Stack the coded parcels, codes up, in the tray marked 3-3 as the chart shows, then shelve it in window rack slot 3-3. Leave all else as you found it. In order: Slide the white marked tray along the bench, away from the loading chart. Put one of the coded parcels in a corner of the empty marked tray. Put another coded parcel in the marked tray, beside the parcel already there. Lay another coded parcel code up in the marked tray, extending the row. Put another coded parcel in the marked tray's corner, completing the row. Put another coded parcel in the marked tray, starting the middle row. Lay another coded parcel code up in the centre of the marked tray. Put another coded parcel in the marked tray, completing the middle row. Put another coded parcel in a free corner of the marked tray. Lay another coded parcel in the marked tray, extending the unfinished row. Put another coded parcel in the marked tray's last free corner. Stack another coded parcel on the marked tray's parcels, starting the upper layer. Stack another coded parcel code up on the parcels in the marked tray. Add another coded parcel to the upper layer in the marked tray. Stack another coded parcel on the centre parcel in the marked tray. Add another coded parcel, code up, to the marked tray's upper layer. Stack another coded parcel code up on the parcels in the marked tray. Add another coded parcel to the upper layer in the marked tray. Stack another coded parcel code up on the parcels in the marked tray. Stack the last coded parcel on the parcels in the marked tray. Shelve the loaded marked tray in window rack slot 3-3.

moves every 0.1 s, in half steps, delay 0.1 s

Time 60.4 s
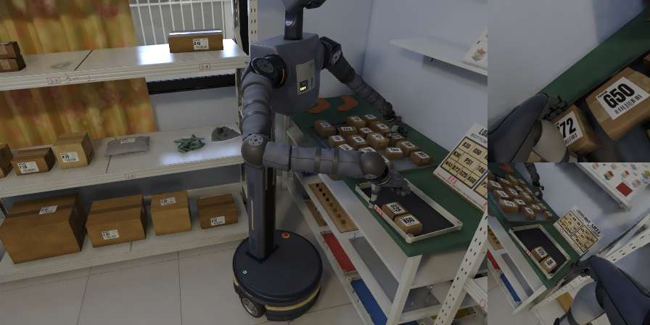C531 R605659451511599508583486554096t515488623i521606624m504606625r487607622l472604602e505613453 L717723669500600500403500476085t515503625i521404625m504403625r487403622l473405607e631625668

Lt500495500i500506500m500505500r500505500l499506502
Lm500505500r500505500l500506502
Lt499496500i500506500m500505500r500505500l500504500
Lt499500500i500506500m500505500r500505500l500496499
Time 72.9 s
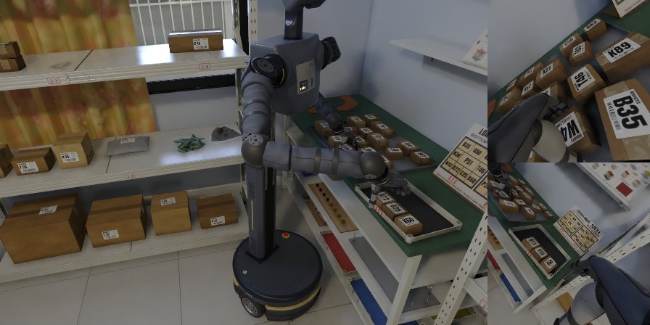C531 R605659451511599508583486554096t515488623i521606624m504606625r487607622l472604602e506613453 L637722641500600500408500462076t515500625i520410625m504409626r488411622l473413609e570626679

Li500505500m500505499r500505500l500504500
Lt500503500i500505500m500505500r500505500l500505500
Li499500500m500505500r500505500l500499500
Lt500501500i500498500m500505500r500505500l500498500
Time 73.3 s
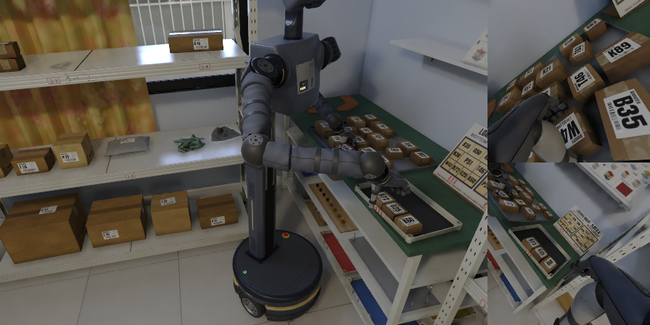C531 R605659451511599508583486554096t515488623i521606624m504606625r487607622l472604602e506613453 L637723641500600500408500462073t515503624i521415625m504416625r488417622l472418609e570626679

Lt499500500i500498500m500501500r500501500
Lt500494501i500504500
Lt500487502i500507500m500501500r500501500
Lt500483502i500509500m500503500
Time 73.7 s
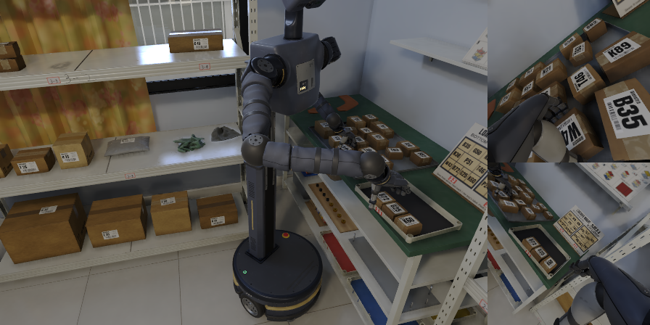C531 R605659451511599508583486554096t515488623i521606624m504606625r487607622l472604602e506613453 L637723641500600500408500462074t515504624i521414625m504417625r487418622l472415609e570626679

L500496500t500486501m500504499
L500488500m500505499r500503499
L500470500
L502452499
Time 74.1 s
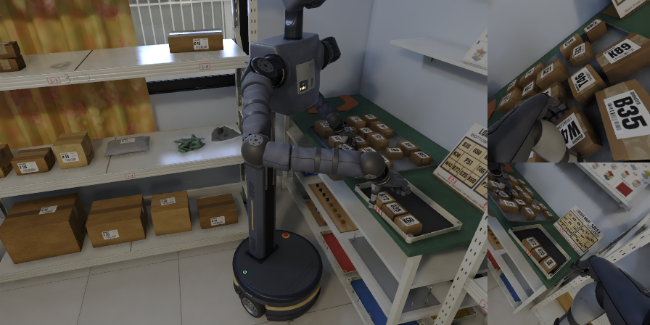C531 R605659451511599508583486554096t515488623i521606624m504606625r487607622l472604602e506613453 L637720641500600500408500462069t516501625i521416626m504417625r487418622l472415609e570624681

L501432490e504462523
L501422477500502500500e508464523
L502438446e514500504
L504464417500502500500e517542481
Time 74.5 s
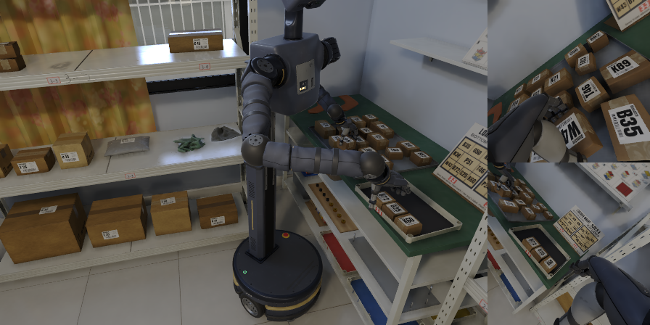C531 R605659451511599508583486554096t515488623i521606624m504606625r487607622l472604602e506613453 L637706637500600500407500462069t516501625i521416626m504417625r487418621l472415609e572619684

L504480401500504500500e521568465
L504490397500504500500e523578455
L505494399498504501500
L505496399498504501500t498488501
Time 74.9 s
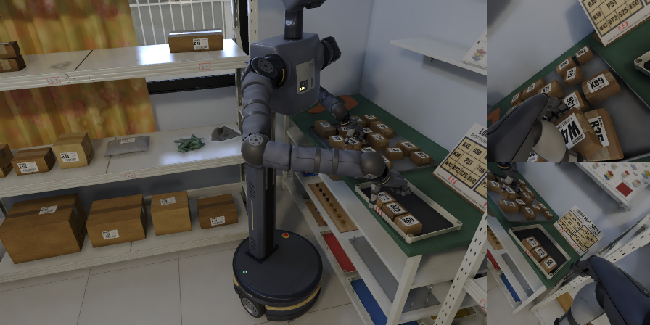C531 R605659451511599508583486554096t515488623i521606624m504606625r487607622l472604602e506613453 L638702615501600500407501464069t516501625i521416626m504417625r487418621l472415609e577635674

L505500399500504500500
L505500399500504500500
L505502399498504501500e524566417
L504504397498504501500e528558415
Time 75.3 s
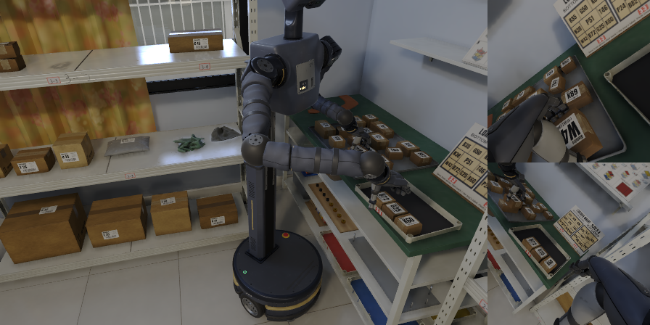C531 R605659451511599508583486554096t515488623i521606624m504606625r487607622l472604602e506613453 L639701593500600500406500467069t515501625i521417626m504417625r487418621l472415609e581652656

L503506400500504500500
L504508401500504500500
L503510400498506501500e525534410
L503512400e546526419
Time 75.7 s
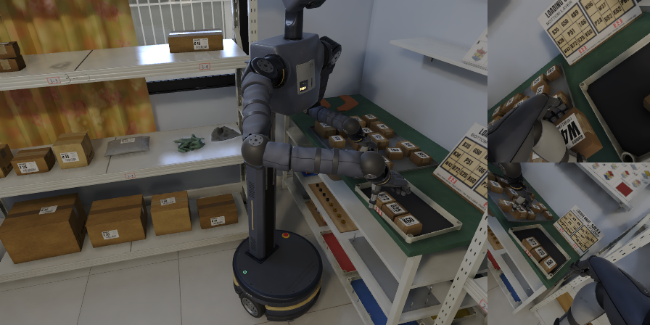C531 R605659451511599508583486554096t515488623i521606624m504606625r487607622l472604602e506613453 L640703570500600500405500470069t515501625i521417626m504417625r487418621l472415609e586662635

L503516408500504500500e543518425
L505518419e524512429
L501516437498502501500
L501512458
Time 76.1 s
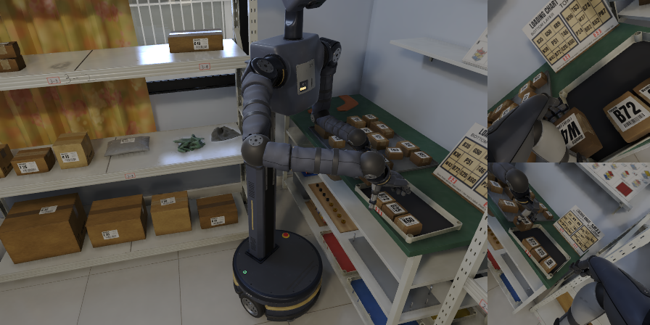C531 R605659451511599508583486554096t515488623i521606624m504606625r487607622l472604602e505613453 L640706552500600500404500473069t515501625i521417626m504417625r487418621l472415609e592664623

L500506479
hold
hold
hold
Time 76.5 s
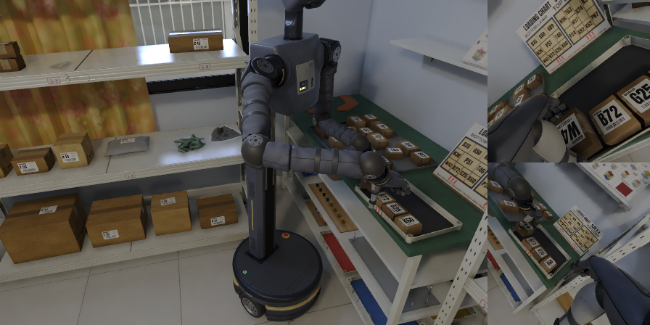C531 R605659451511599508583486554096t515488623i521606624m504606625r487607622l472604602e506613453 L640708546500600500404500473069t515501625i521417626m504417625r487418621l472415609e593665617

Lt500488501r501503500
hold
L501504502500504500500
L504516502502508499500e519498512
L503530501502508499500e529496515
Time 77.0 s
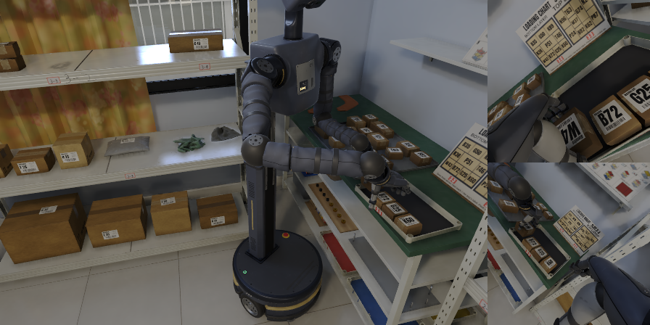C531 R605660451511599508583486554096t515488623i521606624m504606625r487607622l472604602e506613453 L641709546500600500403500475069t515501625i521417626m504417625r488418621l472415609e594665619

L503542501e530496513
L501546502e530496508
L500544500e523496503
L500534500
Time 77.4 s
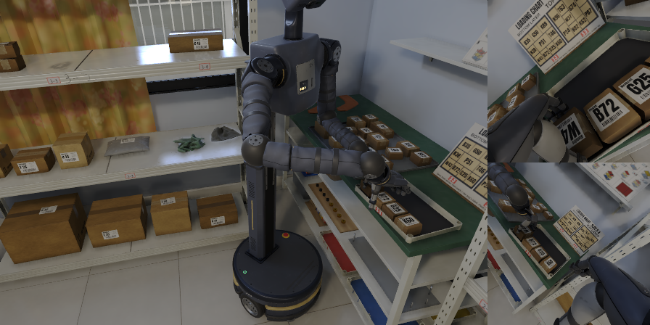C531 R605659451511599508583486554096t515488623i521606624m504606625r487607622l472604602e506613453 L641718547500600501403500478069t515501625i521417626m504417625r488418621l472415609e601664620

L500522500
L499512498t500494501i500503500m500502500r500501500
L500504500t499500500i500501500m500501500r500500501
Lt500501500i500498500m500498500r500498500l500498500
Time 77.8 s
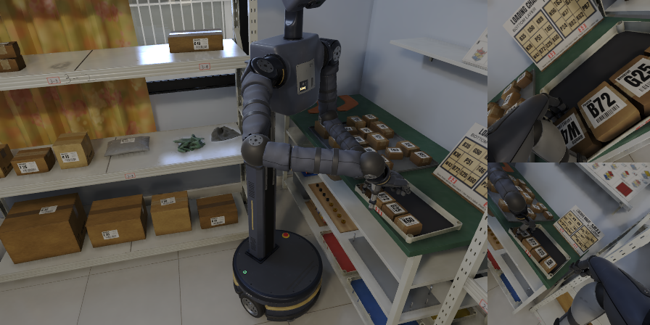C531 R605659451511599508583486554096t515488623i521606624m504606625r487607622l472604602e506613453 L641723546500600500403500478071t515502625i521416626m504417625r488417622l472415609e600664620

Lt500502500i500497500m500497500r500497500l500497500
Lt500502500i500497500m500497500l500497500
hold
L498488501
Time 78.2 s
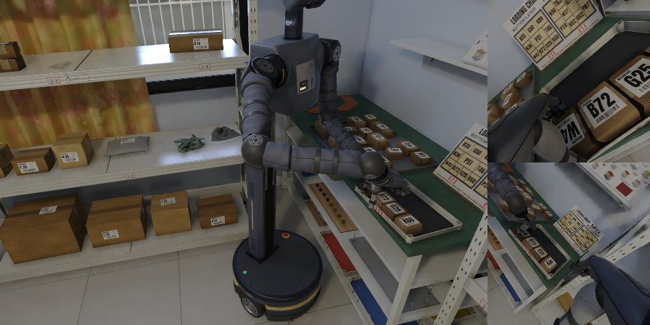C531 R605660451511599508583486554096t515488623i521606624m504606625r487607622l472604602e506613453 L641723546500600500403500478076t514504625i521413626m504414625r488415622l472412609e600664620

L498466501
L503448514t500499500i500494500m500494500r500494500l500495498
L510440538t501498500i500493500m500493500r500491500l500493498
L518446564t501497500i500494500m500493500r500491500l500493498e515486563
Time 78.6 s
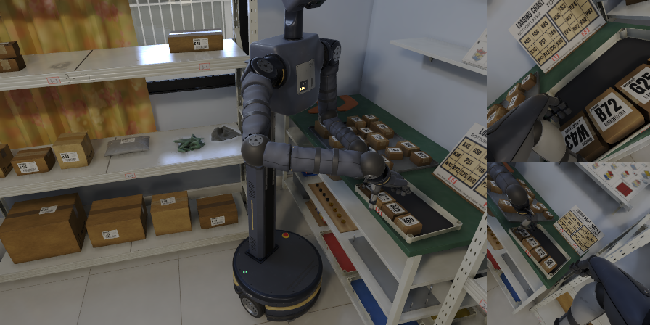C531 R605660451511599508583486554096t515488623i521606624m504606625r487607622l472604602e506613453 L642712550500600500403500478080t515504625i521408626m504409625r488410622l472408608e601663624

L522462584500498500500t500497500i500497500e516480581
L525478596500496500500e511474588
L526484598500496500500e507466590
L526488598e505458589
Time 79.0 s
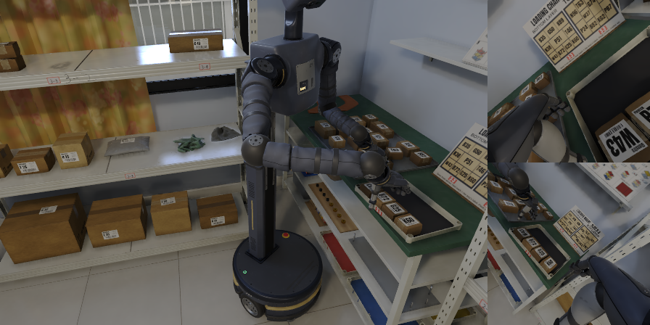C531 R605659451511599508583486554096t515488623i521606624m504606625r487607622l472604602e506613453 L646707568500600500403500476081t515501625i521405626m504406625r488405622l472405607e603659638

L526490598500496500500e505452589
L526492598e505446587
L526496598500496500500e505440582
L527498600
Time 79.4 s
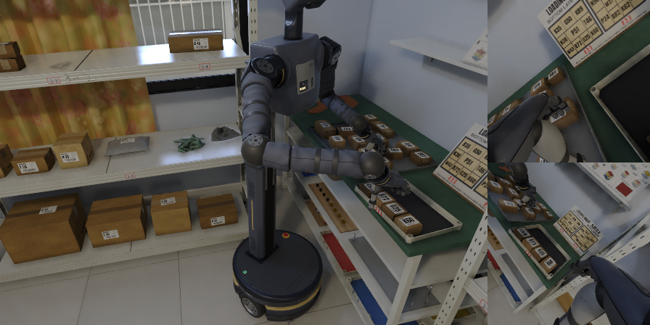C531 R605660451511599508583486554096t515488623i521606624m504606625r487607622l472604602e506613453 L652704590500600500404500474081t515501625i521405626m504406625r488405622l472405607e604649658

L526498598500496500500
L524500599
L524504599502496499500e500426557
L524508595
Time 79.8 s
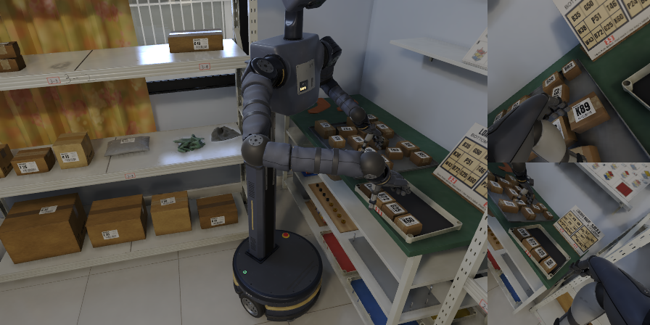C531 R605659451511599508583486554096t515488623i521606624m504606625r487607622l472604602e506613453 L658705615500600500404500471081t515501625i521405626m504406625r488405622l472405607e605629678

L524512587500498500500
L519514574
L514512554502498499500
L507508533
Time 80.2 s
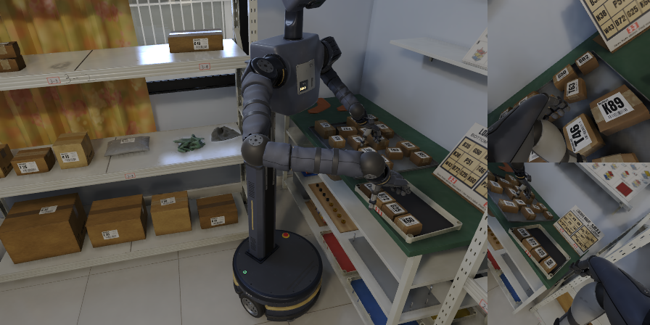C531 R605659451511599508583486554096t515488623i521606624m504606625r487607622l472604602e506613453 L663707631500600500405500470081t515501625i521405626m504406625r488405622l472405607e603619684

hold
hold
hold
hold
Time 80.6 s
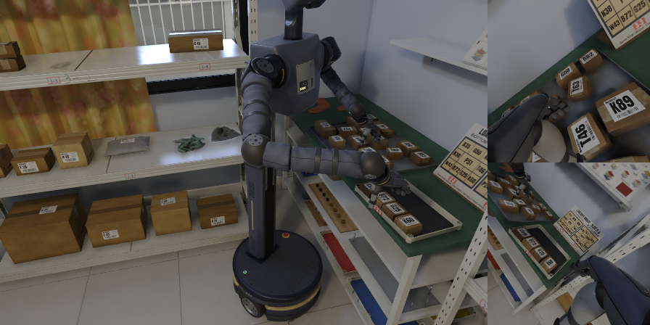C531 R605659451511599508583486554096t515488623i521606624m504606625r487607622l472604602e506613453 L663708632500600500405500469081t515501625i521405626m504406625r488405622l472405607e602619684

L500518500e506508494
L503538501
L503546501
L500546500
